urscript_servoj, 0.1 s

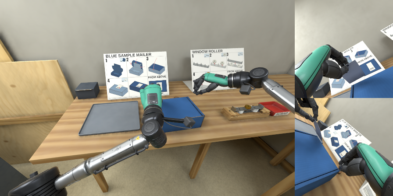R joints 73 45 -47 69 115 -56 -55, 671 -189 139, 28 44 -85, 45 73 52, 0, tips 15 39 125, 21 51 126, 4 50 125, -12 51 122, -28 90 109. L joints 49 20 -58 114 -43 -76 71, 586 15 169, 87 4 -50, -49 -11 -86, 0, tips 15 -41 123, 23 -52 125, 6 -51 125, -10 -43 56, -22 -42 51. Torso joints 220. Base. Head 5 24. Camera 161 8 421, 84 8 -54, 9 -100 -1
servoj([1.2679, 0.7772, -0.8290, 1.2002, 2.0041, -0.9716, -0.9597]) # right
rq_move(255) # right
set_thumb([0.015, 0.039, 0.125]) # right
set_index([0.021, 0.051, 0.126]) # right
set_middle([0.004, 0.050, 0.125]) # right
set_ring([-0.012, 0.051, 0.122]) # right
set_little([-0.028, 0.090, 0.109]) # right
servoj([0.8544, 0.3426, -1.0187, 1.9967, -0.7522, -1.3280, 1.2448]) # left
rq_move(255) # left
set_thumb([0.015, -0.041, 0.123]) # left
set_index([0.023, -0.052, 0.125]) # left
set_middle([0.006, -0.051, 0.125]) # left
set_ring([-0.010, -0.043, 0.056]) # left
set_little([-0.022, -0.042, 0.051]) # left
set_torso([0.220])
set_base([0.000, 0.000, 0.0000])
set_head([0.0876, 0.4194])

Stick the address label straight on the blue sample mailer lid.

servoj([1.2747, 0.7608, -0.8274, 1.1721, 2.0124, -0.9935, -0.9839]) # right
set_thumb([0.015, 0.043, 0.125]) # right
set_index([0.021, 0.048, 0.125]) # right
set_middle([0.004, 0.049, 0.125]) # right
set_ring([-0.013, 0.052, 0.122]) # right
servoj([0.8863, 0.1949, -1.0838, 1.8649, -0.8441, -1.3539, 1.2768]) # left
set_thumb([0.016, -0.052, 0.120]) # left
set_index([0.022, -0.047, 0.123]) # left
set_middle([0.006, -0.046, 0.122]) # left
set_ring([-0.011, -0.043, 0.056]) # left
set_little([-0.022, -0.042, 0.052]) # left
set_head([0.0852, 0.4198])
